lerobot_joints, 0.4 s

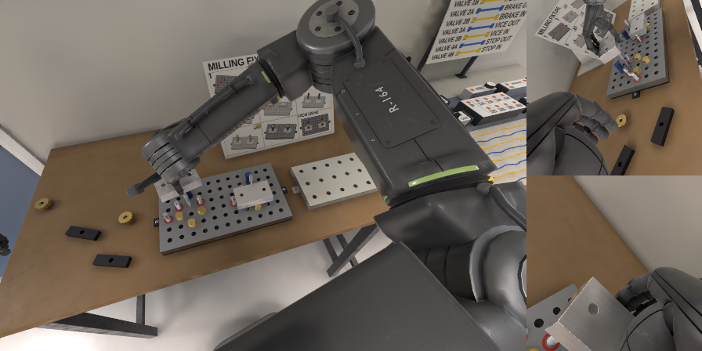R joints 106 16 -120 109 55 -62 102, 505 12 135, 1 1 -100, 99 11 1, 50, tips 13 8 105, 17 71 105, 4 71 105, -10 71 102, -24 71 92. L joints 119 87 -121 109 119 -62 -51, 428 340 197, 0 0 -100, -42 91 0, 63, tips 12 -2 105, 18 -77 105, 3 -78 105, -11 -78 102, -23 -78 91. Torso joints 768. Base. Camera 121 -33 581, 54 -28 -79, -45 -89 0
{"right_j1.pos": 105.8, "right_j2.pos": 16.1, "right_j3.pos": -119.6, "right_j4.pos": 109.1, "right_j5.pos": 54.6, "right_j6.pos": -62.2, "right_j7.pos": 101.9, "right_grip.pos": 62, "right_thumb_x.pos": 12.6, "right_thumb_y.pos": 8.4, "right_thumb_z.pos": 104.5, "right_index_x.pos": 17.3, "right_index_y.pos": 71.0, "right_index_z.pos": 105.2, "right_middle_x.pos": 3.6, "right_middle_y.pos": 71.3, "right_middle_z.pos": 105.2, "right_ring_x.pos": -10.2, "right_ring_y.pos": 71.3, "right_ring_z.pos": 101.9, "right_little_x.pos": -23.6, "right_little_y.pos": 70.7, "right_little_z.pos": 91.5, "left_j1.pos": 118.8, "left_j2.pos": 86.6, "left_j3.pos": -120.5, "left_j4.pos": 109.3, "left_j5.pos": 118.6, "left_j6.pos": -61.8, "left_j7.pos": -50.7, "left_grip.pos": 78, "left_thumb_x.pos": 12.3, "left_thumb_y.pos": -1.6, "left_thumb_z.pos": 104.6, "left_index_x.pos": 17.7, "left_index_y.pos": -77.3, "left_index_z.pos": 105.3, "left_middle_x.pos": 3.2, "left_middle_y.pos": -77.5, "left_middle_z.pos": 105.4, "left_ring_x.pos": -10.8, "left_ring_y.pos": -77.7, "left_ring_z.pos": 102.3, "left_little_x.pos": -23.4, "left_little_y.pos": -78.2, "left_little_z.pos": 90.6, "t1.pos": 768.4, "forward.pos": 0.0, "left.pos": 0.0, "turn_left.pos": 0.0}

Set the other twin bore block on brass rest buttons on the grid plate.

{"right_j1.pos": 103.5, "right_j2.pos": 3.9, "right_j3.pos": -125.8, "right_j4.pos": 113.6, "right_j5.pos": 54.6, "right_j6.pos": -74.1, "right_j7.pos": 131.6, "right_grip.pos": 44, "right_thumb_x.pos": 12.1, "right_thumb_y.pos": 36.6, "right_thumb_z.pos": 98.6, "right_index_x.pos": 17.4, "right_index_y.pos": 56.1, "right_index_z.pos": 103.2, "right_middle_x.pos": 3.3, "right_middle_y.pos": 62.2, "right_middle_z.pos": 103.2, "right_ring_x.pos": -10.0, "right_ring_y.pos": 66.4, "right_ring_z.pos": 101.3, "right_little_x.pos": -22.6, "right_little_y.pos": 69.5, "right_little_z.pos": 91.9, "left_j1.pos": 118.7, "left_j2.pos": 86.4, "left_j3.pos": -120.6, "left_j4.pos": 109.3, "left_j5.pos": 118.5, "left_j6.pos": -61.6, "left_j7.pos": -50.6, "left_grip.pos": 78, "left_thumb_x.pos": 12.3, "left_thumb_y.pos": -2.2, "left_thumb_z.pos": 104.3, "left_index_x.pos": 17.8, "left_index_y.pos": -77.6, "left_index_z.pos": 105.4, "left_middle_x.pos": 3.2, "left_middle_y.pos": -78.2, "left_middle_z.pos": 105.3, "left_ring_x.pos": -10.8, "left_ring_y.pos": -77.7, "left_ring_z.pos": 102.3, "left_little_x.pos": -23.6, "left_little_y.pos": -78.6, "left_little_z.pos": 90.6, "t1.pos": 768.9, "forward.pos": 0.0, "left.pos": 0.0, "turn_left.pos": 0.0}
